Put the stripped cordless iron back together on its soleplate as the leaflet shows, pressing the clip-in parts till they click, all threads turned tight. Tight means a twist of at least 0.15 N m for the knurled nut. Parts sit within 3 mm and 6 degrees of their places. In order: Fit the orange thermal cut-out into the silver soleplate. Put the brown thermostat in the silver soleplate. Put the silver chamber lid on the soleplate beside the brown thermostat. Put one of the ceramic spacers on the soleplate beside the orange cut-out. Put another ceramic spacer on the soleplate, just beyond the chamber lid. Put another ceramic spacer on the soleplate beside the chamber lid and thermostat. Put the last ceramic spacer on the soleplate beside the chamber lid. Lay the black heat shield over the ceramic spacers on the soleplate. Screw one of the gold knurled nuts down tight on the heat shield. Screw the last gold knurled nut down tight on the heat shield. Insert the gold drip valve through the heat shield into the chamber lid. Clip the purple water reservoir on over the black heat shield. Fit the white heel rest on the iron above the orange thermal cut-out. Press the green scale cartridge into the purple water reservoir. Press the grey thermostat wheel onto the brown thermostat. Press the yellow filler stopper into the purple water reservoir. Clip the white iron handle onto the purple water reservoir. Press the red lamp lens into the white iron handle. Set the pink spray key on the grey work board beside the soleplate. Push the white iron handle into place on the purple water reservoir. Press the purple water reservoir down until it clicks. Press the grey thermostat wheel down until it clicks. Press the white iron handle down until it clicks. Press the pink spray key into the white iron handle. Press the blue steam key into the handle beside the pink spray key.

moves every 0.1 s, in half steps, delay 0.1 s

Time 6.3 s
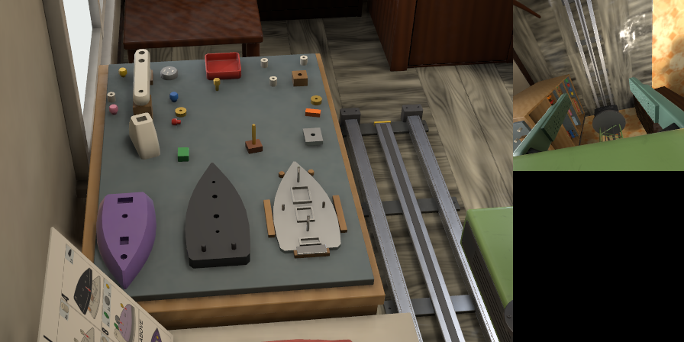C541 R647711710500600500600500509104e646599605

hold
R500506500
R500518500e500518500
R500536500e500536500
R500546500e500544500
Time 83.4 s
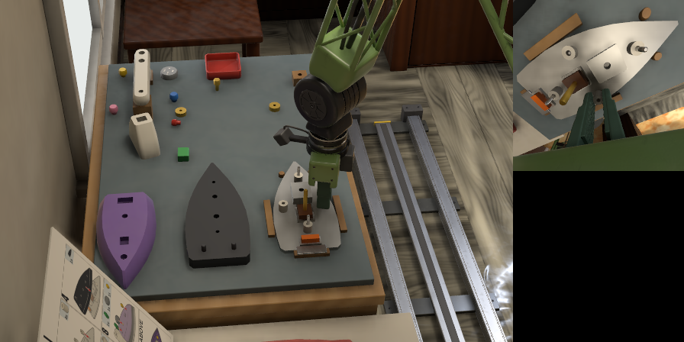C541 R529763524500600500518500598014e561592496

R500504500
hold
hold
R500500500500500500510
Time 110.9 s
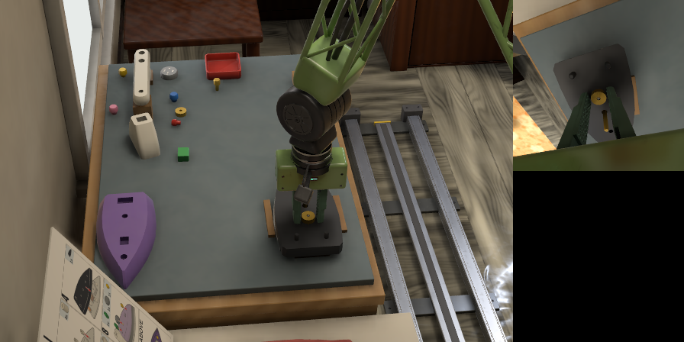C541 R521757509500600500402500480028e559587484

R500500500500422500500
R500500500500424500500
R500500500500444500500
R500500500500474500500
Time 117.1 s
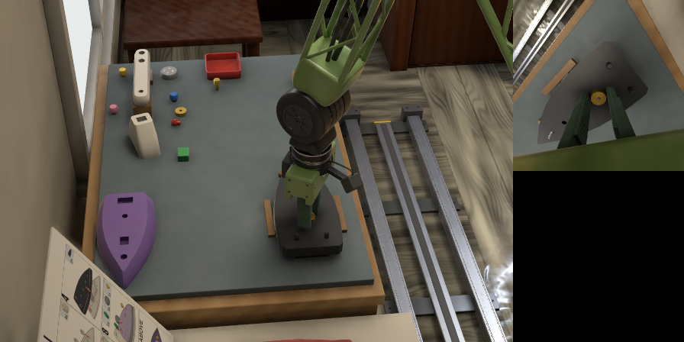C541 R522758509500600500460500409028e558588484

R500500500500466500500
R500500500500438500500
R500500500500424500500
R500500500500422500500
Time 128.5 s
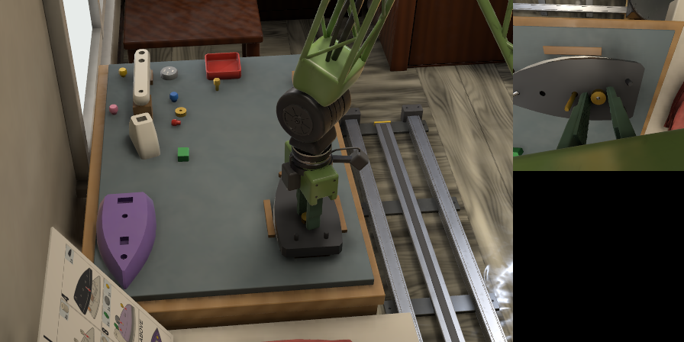C541 R522758509500600500549500413028e558588484

R500500500500422500500
R500500500500422500500
R500500500500422500500
R500500500500422500500
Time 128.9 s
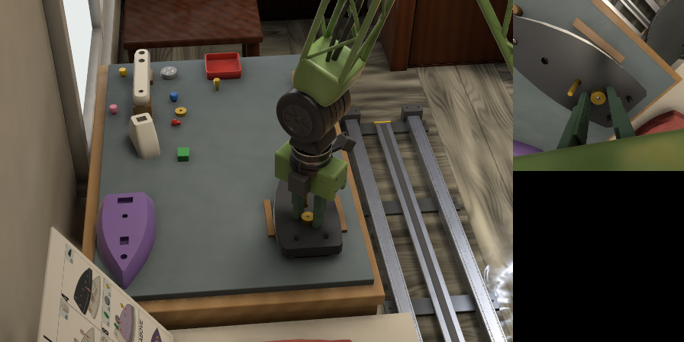C541 R522758509500600500590500456028e558588484

R500500500500422500500
R500500500500422500500
R500500500500422500500
R500500500500422500500
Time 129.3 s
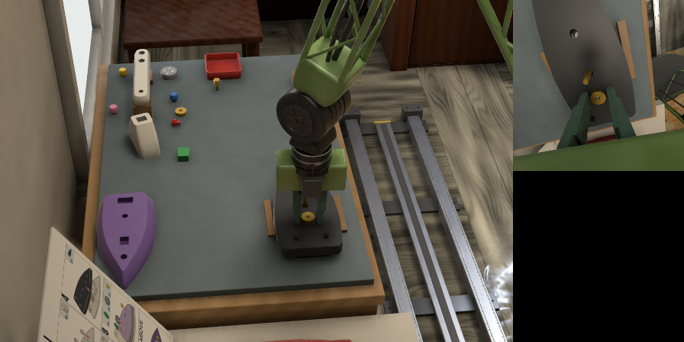C541 R522758509500600500599500515028e558588484

R500498500500422500500
R500498500500422500500
R500500500500422500500
R500502500500422500500
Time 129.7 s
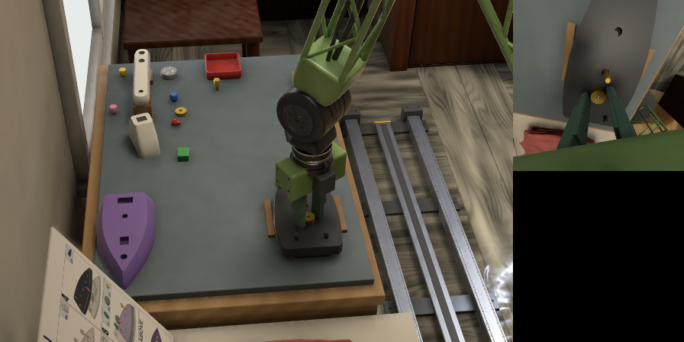C541 R522757509500600500573500569028e559588484

R500500500500422500500
R500500500500422500500
R500500500500422500500
R500500500500422500500
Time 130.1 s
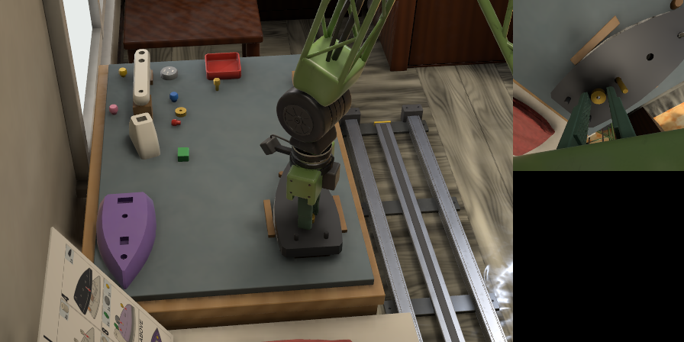C541 R522758509500600500521500598028e559588484

R500500500500422500500
R500500500500422500500
R500500500500422500500
R500500500500422500500
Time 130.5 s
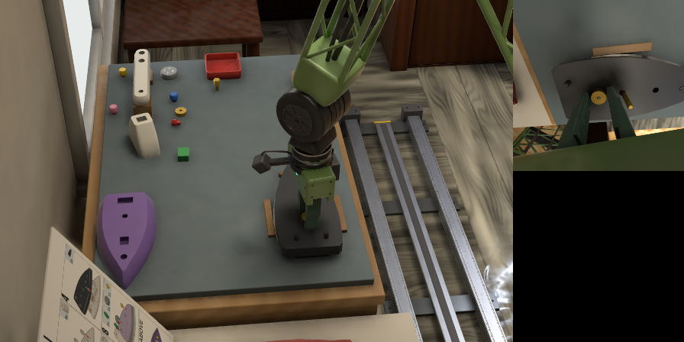C541 R522758509500600500461500592028e559588484

R500500500500422500500
R500500500500422500500
R500500500500422500500
R500500500500422500500
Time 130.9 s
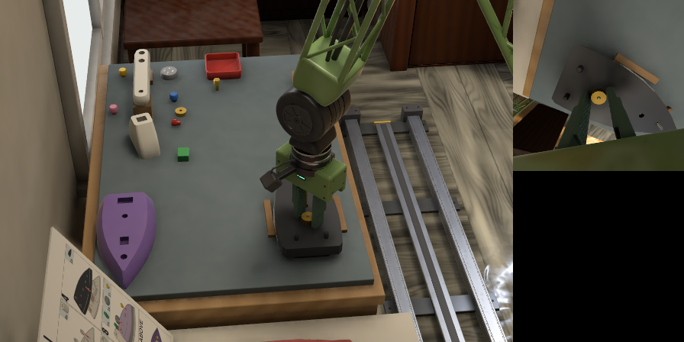C541 R522758509500600500416500554028e558588484

R500500500501422502500
R500500500501422502500
R500500500500422500500
R500500500500422500500
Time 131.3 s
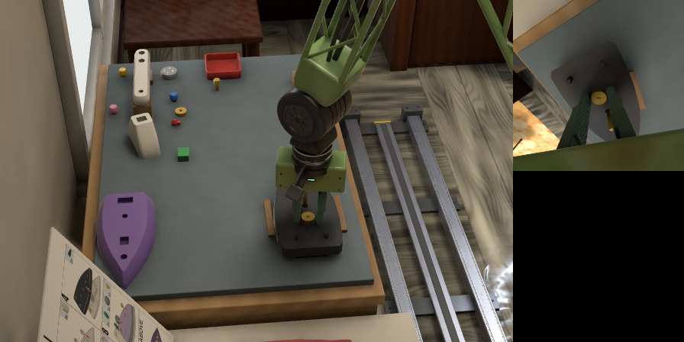C541 R522758509500600500400500497028e559588484

R500500500500422500500
R500500500500422500500
R500500500500422500500
R500498500500440500500
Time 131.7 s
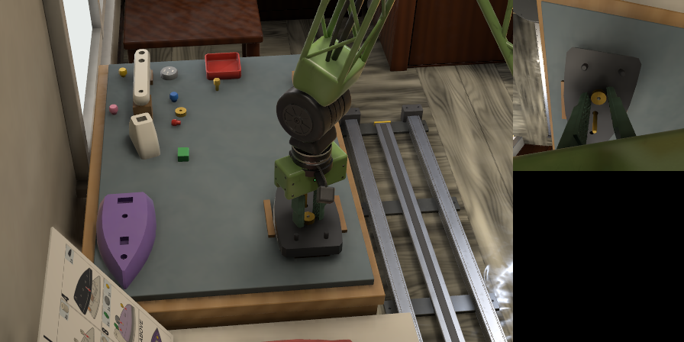C541 R522758509500600500420500440028e559588484

R500500500500472500500
R500500500
hold
R500500500500500500485
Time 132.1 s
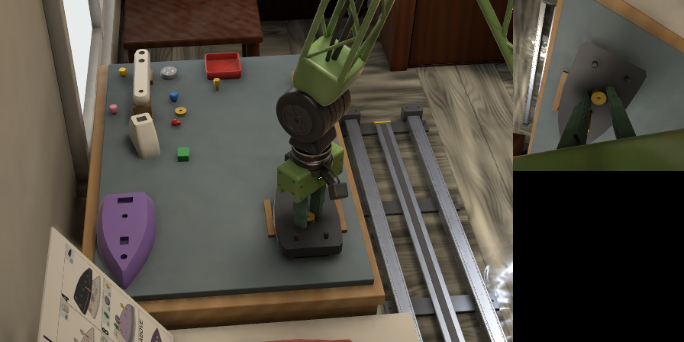C541 R522757509500600500428500431028e559588484

hold
hold
hold
hold
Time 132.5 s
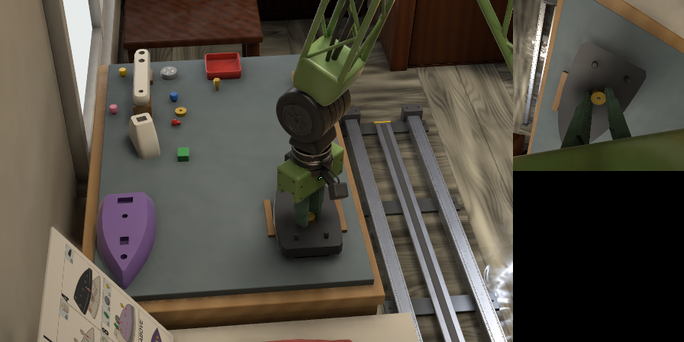C541 R522758509500600500428500431022e559588484

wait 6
R500502500
hold
hold
R500502500500534500500
R500502500500568500500
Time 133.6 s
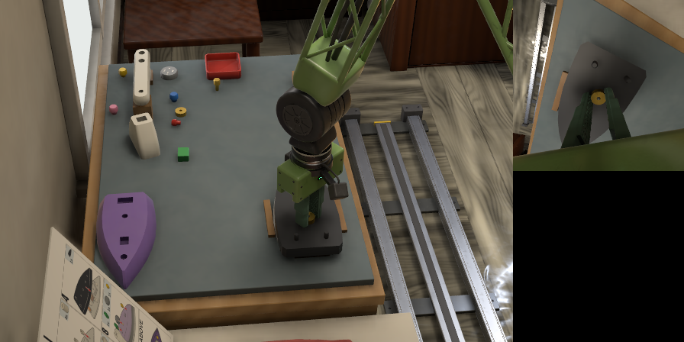C541 R522758509500600500421500439022e558588484

R500502500500578500500
R500502500500578500500
R500502500500580500500
R500502500500580500500
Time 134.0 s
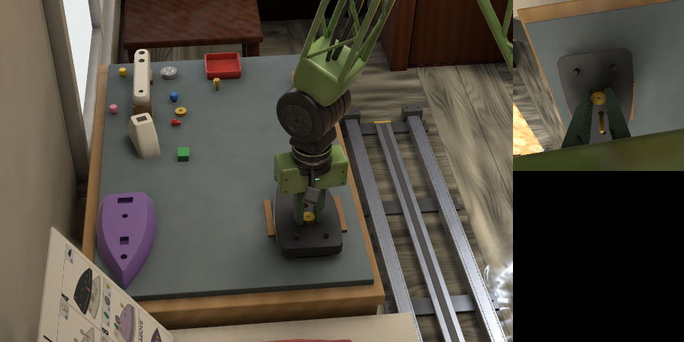C541 R521758509500600500400500494022e559588484

R500502500500580500500
R500502500500580500500
R500502500500578500500
R502502499500578500500
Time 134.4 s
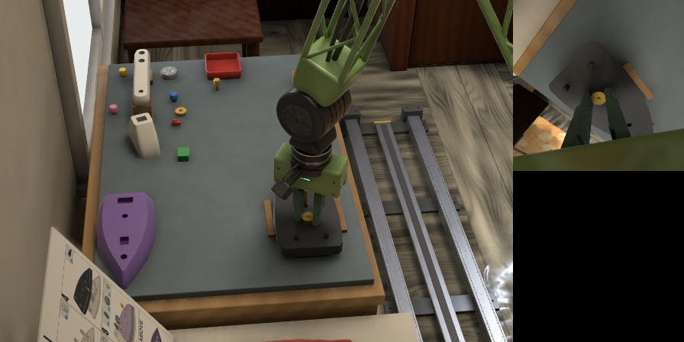C541 R521758509499600500414500551022e558588484

R502502499500580500500
R502502499499580498500
R500502500499580498500
R500502500500580500500
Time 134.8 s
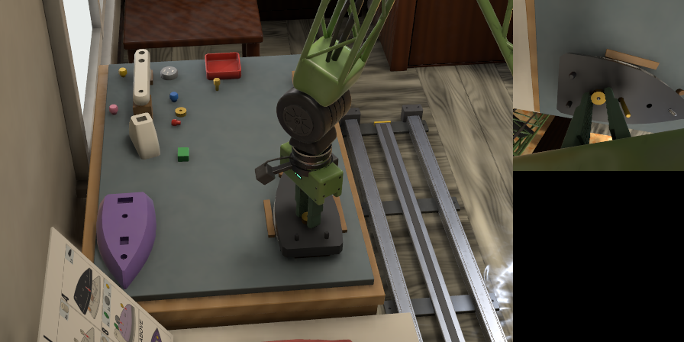C541 R521758509500600500459500591022e558588484

R500502500500580500500
R500502500498578501500
R500502500498578501500
R502502499500578500500
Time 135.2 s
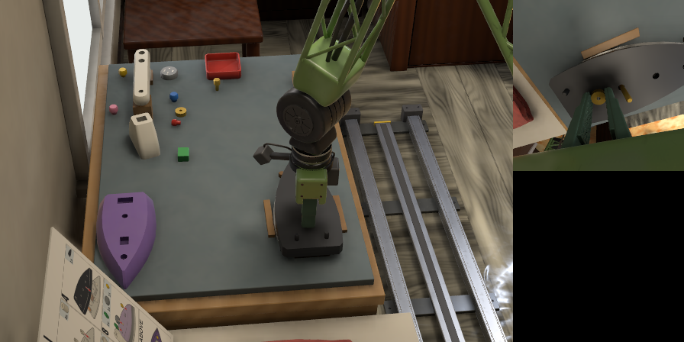C541 R521758509499600500518500598022e558588484

R502502499500578500500
R502502499498580501500
R502502499497580499500
R500502500499578498500
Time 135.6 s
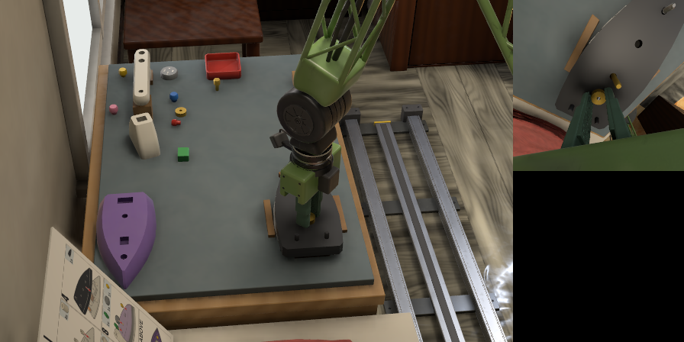C541 R522758509500600500571500570022e558588484

R499502498500578500500
R499502498500578500500
R500502500500578500500
R500502500500578500500
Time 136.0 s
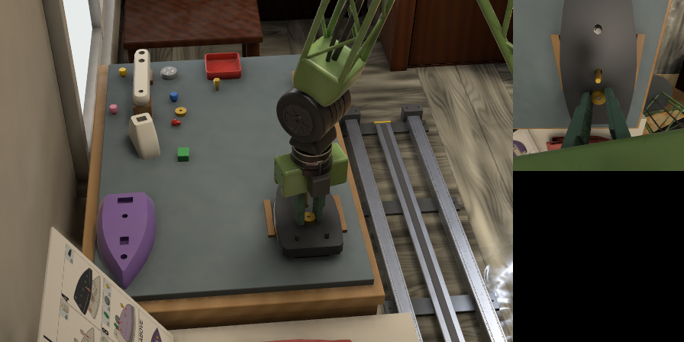C541 R522758509500600500598500518022e558588484

R499502498500578500500
R499502498500580500500
R499502498500580500500
R499502498500578500500
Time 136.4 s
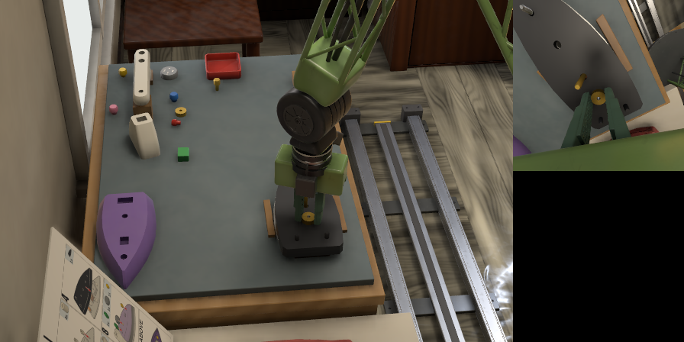C541 R522758509500600500591500458022e558588484

R499502498500578500500
R499502498500578500500
R499502498498578501500
R497502499498578501500
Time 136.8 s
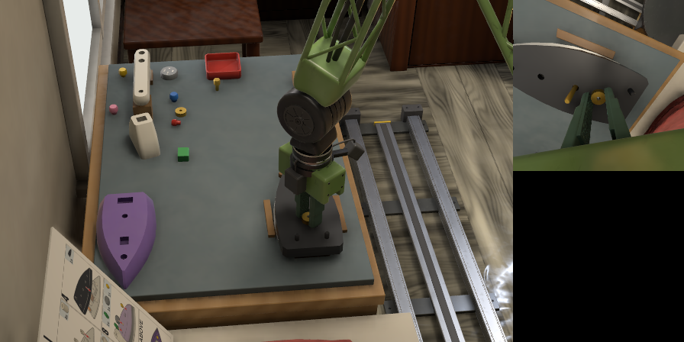C541 R522758509500600500551500414022e559588484

R497502499500578500500
R497502499500578500500
R499502498500578500500
R499502498500578500500
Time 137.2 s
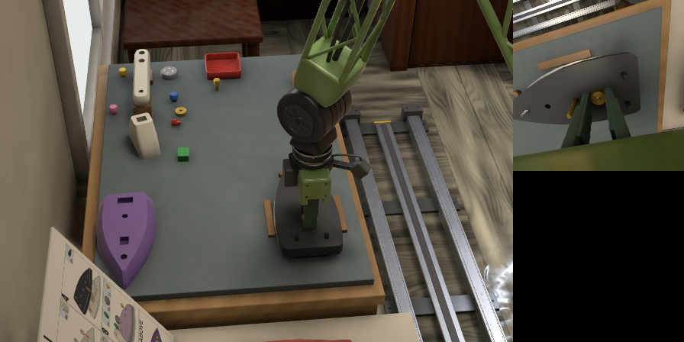C541 R522758509500600500494500400022e558588484

R500502500498574501500
R500502500498546501500
hold
hold
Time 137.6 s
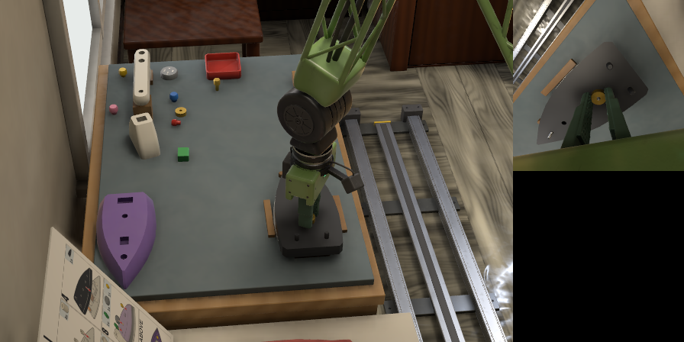C541 R522758509500600500459500409022e558588484

R500502500500500500510
R500502500500500500506
hold
hold
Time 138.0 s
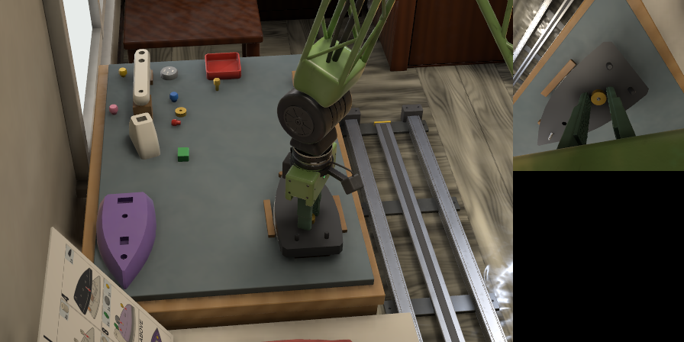C541 R522758509500600500459500409028e558588484

R498498501500494500500
R498498501500466500500
R499500498500436500500
R500500500500424500500
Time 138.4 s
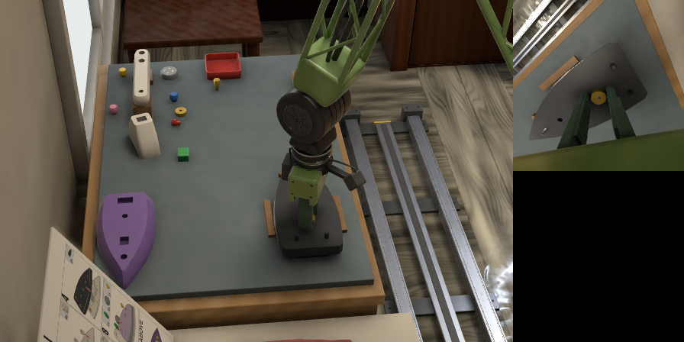C541 R521758509500600500484500401028e558588484

R500500500500422500500
R500500500500422500500
R500500500500422500500
R500500500500422500500
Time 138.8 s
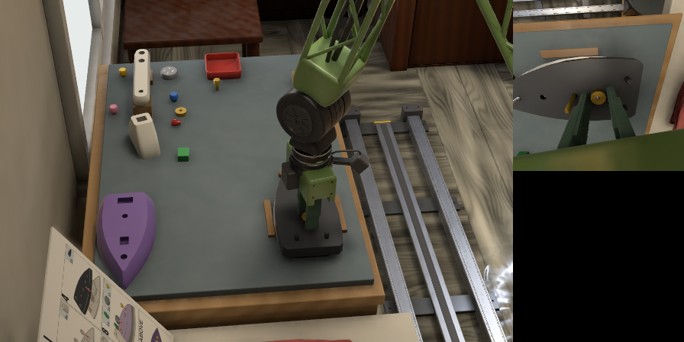C541 R521758509500600500542500409028e558588484

R500500500500422500500
R500500500500422500500
R500500500500422500500
R500500500500422500500
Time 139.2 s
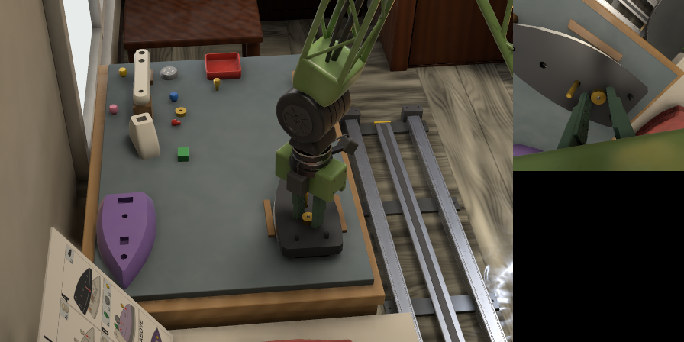C541 R522758509500600500586500450028e558588484

R500500500500422500500
R500500500500422500500
R500500500500422500500
R500500500500422500500
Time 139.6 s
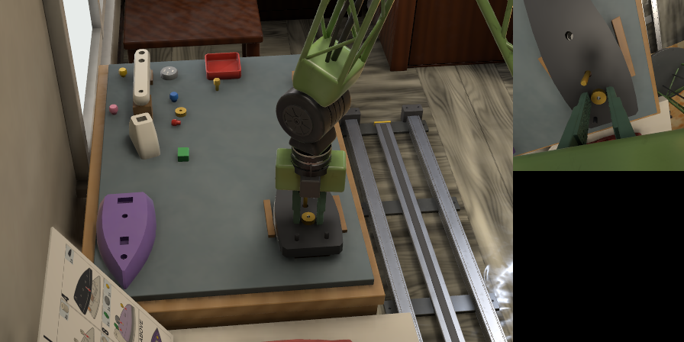C541 R521758509500600500600500508028e558588484

R500500500500422500500
R500500500500422500500
R500500500500422500500
R500500500500424500500
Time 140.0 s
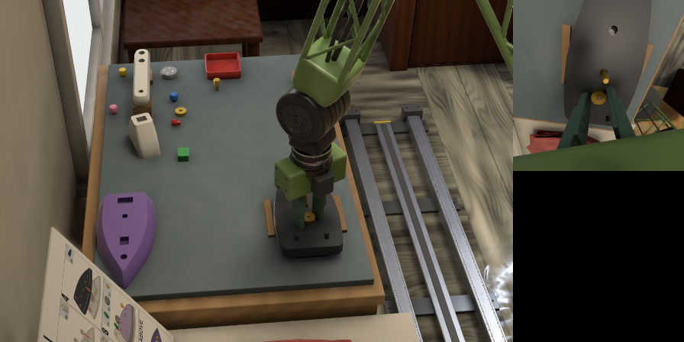C541 R521758509500600500578500563028e558588484

R500500500500424500500
R500500500500422500500
R500500500500422500500
R500500500500422500500
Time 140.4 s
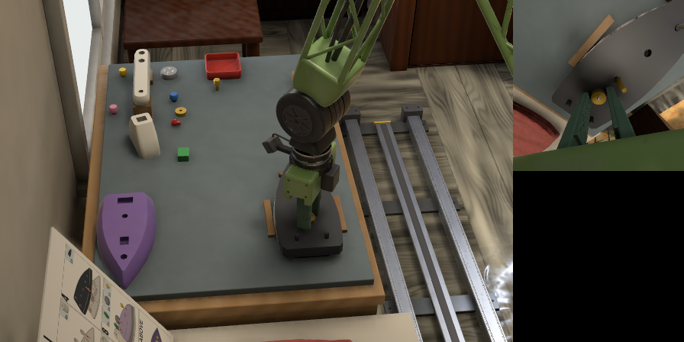C541 R521758509500600500529500596028e558588484

R500500500500422500500
R500500500500422500500
R500500500500422500500
R500500500500422500500
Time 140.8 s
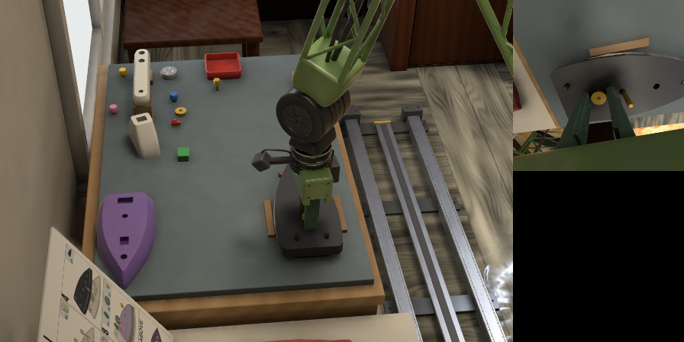C541 R522758509500600500469500595028e558588484

R500502500500422500500
R500502500500422500500
R500500500500422500500
R500498500500422500500
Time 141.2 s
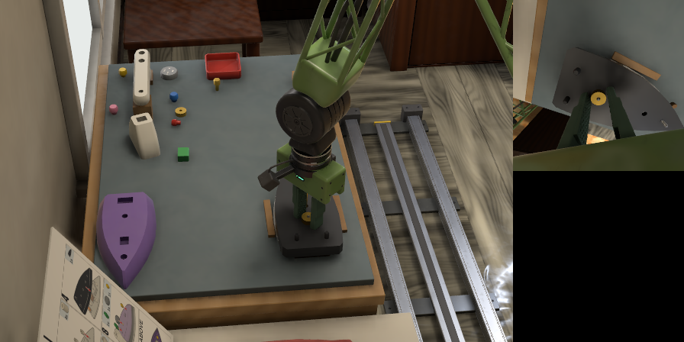C541 R522758509500600500420500561028e558588484

R500500500500422500500
R500500500500422500500
R500500500500422500500
R500500500500422500500
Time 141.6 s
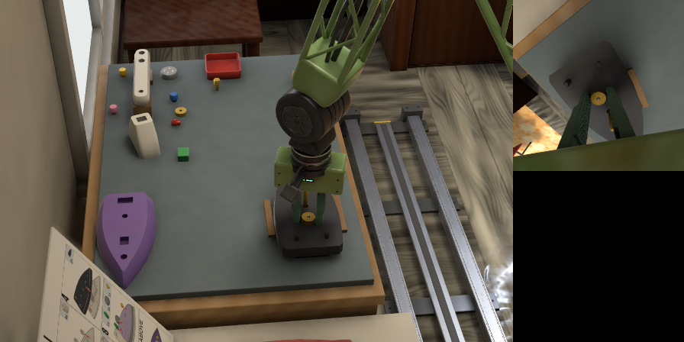C541 R522758509500600500400500505028e558588484

R500500500500422500500
R500500500500422500500
R500500500498424501500
R500500500498428501500
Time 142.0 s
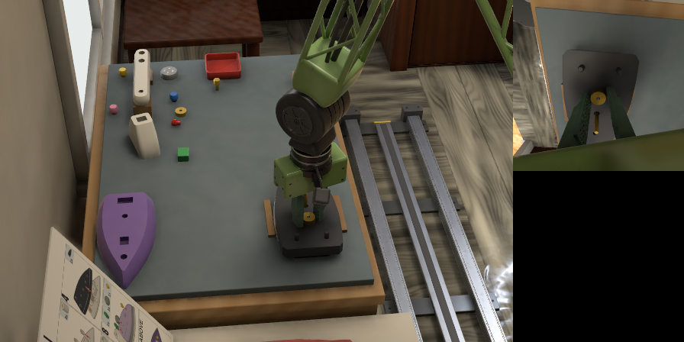C541 R521758509500600500415500447028e558588484

R500500500501456502500
R500500500501486502500
R500500500500498500500
hold
